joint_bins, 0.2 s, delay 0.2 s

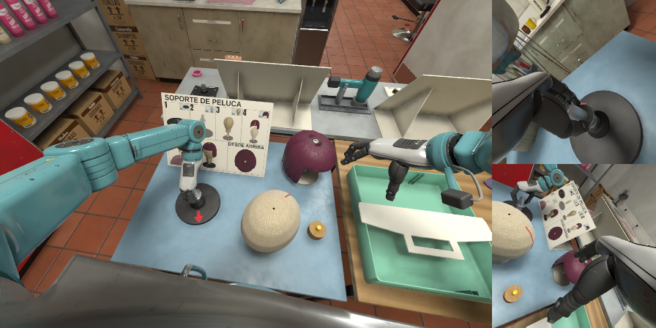R joints 41 64 -39 129 69 -68 9, 400 -217 326, 0 0 -100, 71 70 0, 96, tips 15 -12 123, 21 106 124, 4 106 125. L joints 58 27 -79 55 88 -98 -145, 403 252 91, 0 1 -100, 99 14 0, 30, tips 15 -24 124, 21 -69 126, 4 -69 126. Torso joints 403. Base. Head 10 54. Camera 111 12 710, 58 10 -81, 17 -98 0

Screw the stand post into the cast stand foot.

128 128 128 128 128 128 128 255 128 128 128 128 128 128 128 128 128 111 151 143 153 144 168 190 78 128 128 128 128 128 128 128 128 128 128 128 128 128 128 128
